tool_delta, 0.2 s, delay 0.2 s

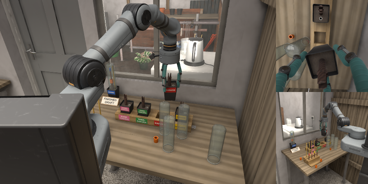R 138 483 926, 0 100 1, -45 -1 89, 82. Base. Camera 723, -3 48 87, 100 5 0

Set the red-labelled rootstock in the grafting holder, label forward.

R534517575501501529496 B500500500
